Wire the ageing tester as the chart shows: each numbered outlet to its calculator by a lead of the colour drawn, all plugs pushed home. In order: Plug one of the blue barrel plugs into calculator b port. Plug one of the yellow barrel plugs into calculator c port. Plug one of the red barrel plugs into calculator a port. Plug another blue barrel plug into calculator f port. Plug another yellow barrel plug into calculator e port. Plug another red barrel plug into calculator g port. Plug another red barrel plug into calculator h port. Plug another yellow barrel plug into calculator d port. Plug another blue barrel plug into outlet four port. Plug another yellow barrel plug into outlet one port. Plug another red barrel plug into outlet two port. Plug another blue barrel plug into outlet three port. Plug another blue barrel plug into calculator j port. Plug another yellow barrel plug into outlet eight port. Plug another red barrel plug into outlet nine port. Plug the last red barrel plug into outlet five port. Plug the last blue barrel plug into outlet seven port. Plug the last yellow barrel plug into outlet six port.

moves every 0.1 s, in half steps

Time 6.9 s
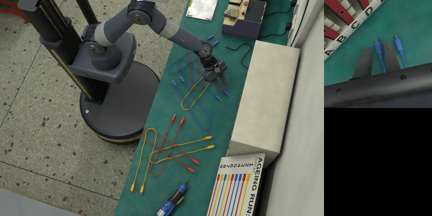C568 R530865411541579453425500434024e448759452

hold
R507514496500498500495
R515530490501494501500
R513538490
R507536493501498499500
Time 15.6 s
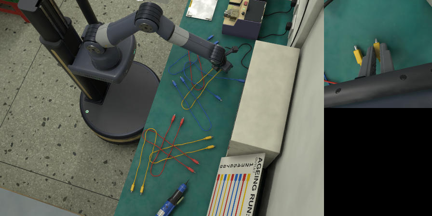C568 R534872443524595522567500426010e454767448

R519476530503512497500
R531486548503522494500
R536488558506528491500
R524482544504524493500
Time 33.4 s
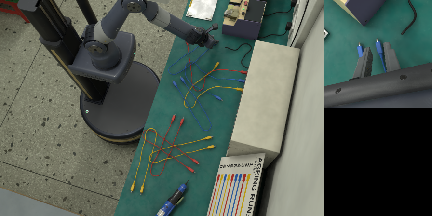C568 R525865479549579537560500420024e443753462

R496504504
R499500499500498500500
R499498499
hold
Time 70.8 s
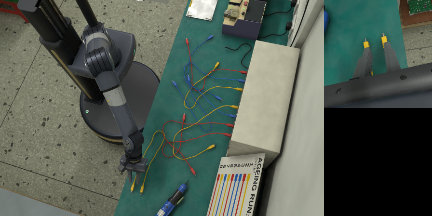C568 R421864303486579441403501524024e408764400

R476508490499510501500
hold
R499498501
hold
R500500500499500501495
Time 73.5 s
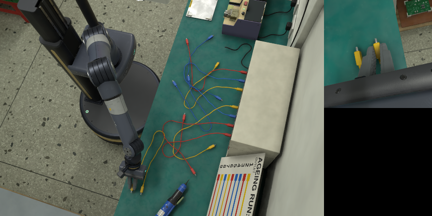C568 R419872298483578440404500526011e408771395

R524432532500482500500
R534428545500476500500
R541430552500474500500
R547432555501474499500
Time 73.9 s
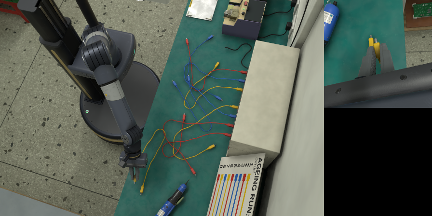C568 R426856307493578438400500510011e407758406

R548436556501474499500
R553438558500472500500
R556440560500472500500
R557446559503472500500
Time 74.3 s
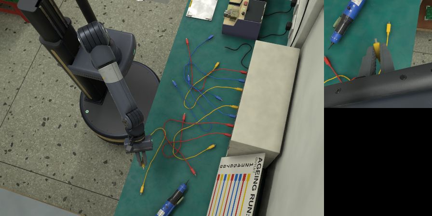C568 R437843320506578438401500489011e405747419

R560450559503472500500
R563454562500474500500
R567458563500472500500
R568466565500472500500
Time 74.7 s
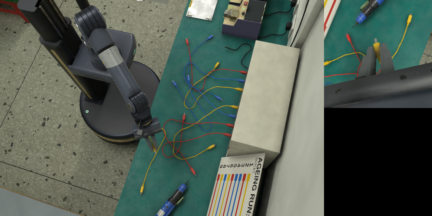C568 R451833334519579441405499469011e405741430

R570474566501472499500
R571482567501472499500
R571490567501472499500
R573500569500472500500
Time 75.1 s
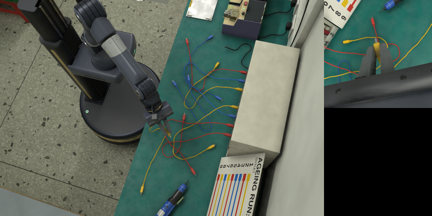C568 R467828348531579447414500449011e405739437

R573510569500472500500
R571516567501472499500
R570520569501472499500
R568526567500472500500
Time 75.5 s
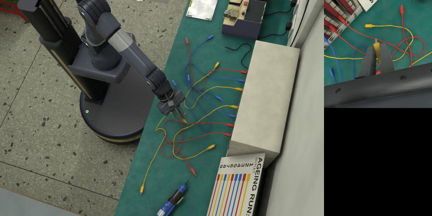C568 R483832364542579454426500432011e409739440

R568530565500470500500
R568534565501470499500
R568536565501472499500
R567538560501478499500
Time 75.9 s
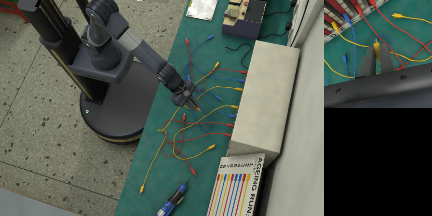C568 R496838376549579463441499419011e416741440

R565538559500482500500
R561532549501486499500
R557526539503488500500
R565526533503488500500
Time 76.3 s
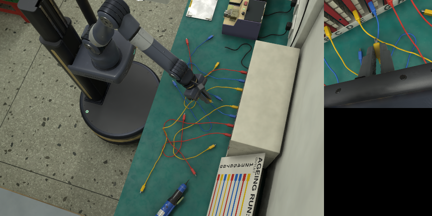C568 R511846388554579470451500413011e426746440

R574528533501486499500
R578528535499484499500
R575528532499484499500
R562530522499486499500
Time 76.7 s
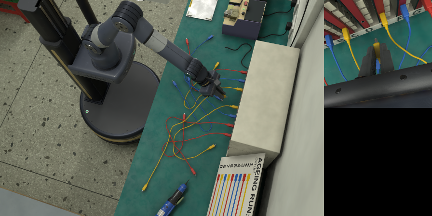C568 R527852395557579476461500408011e437754439

R547528510499490499500
R538522498499494499500
R532518493
R517508494
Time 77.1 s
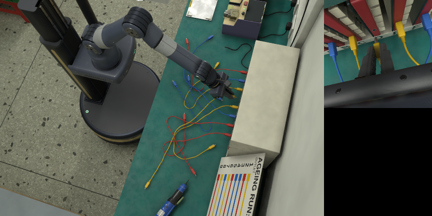C568 R539859397558579480467499405011e445761437

hold
hold
hold
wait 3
R496498499
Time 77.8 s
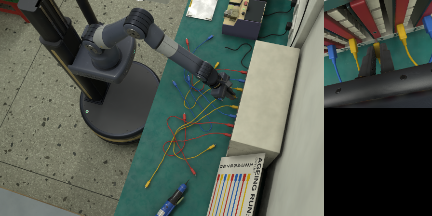C568 R539859396558578479467499405011e445761437

hold
hold
hold
R506500497
R511500494
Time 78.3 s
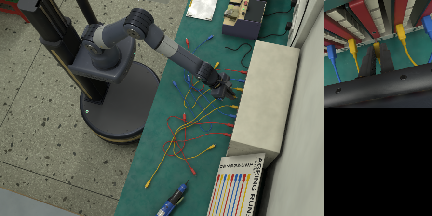C568 R539859396558578479467500405011e445762437

R514500494
R514498494
R514498494
R513498493
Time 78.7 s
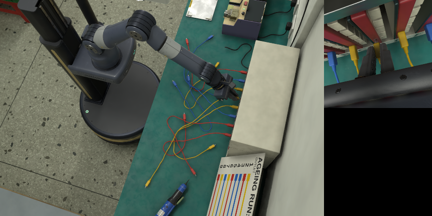C568 R543860395558579480468500405011e447764436

R516498493
R520498491
hold
R511498494
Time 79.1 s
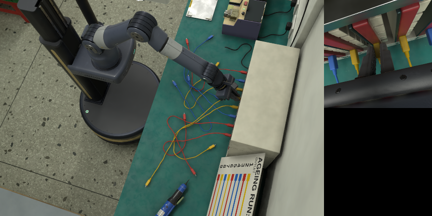C568 R544860394557579480468500405011e448765436

hold
hold
R503498497
R499498499
R496498499
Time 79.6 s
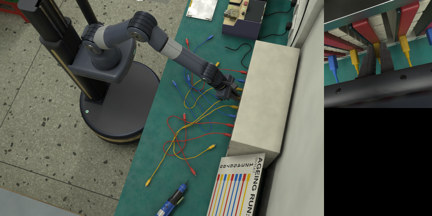C568 R544860394558579480468500405011e448765436

hold
hold
R497498500500500500515
R497498500500500500513
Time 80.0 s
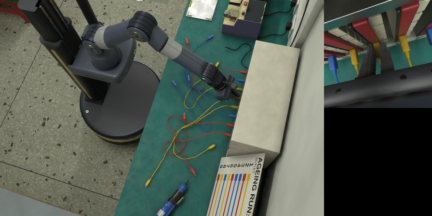C568 R544860394558579480468500405014e448765436

hold
hold
hold
hold
R483480506
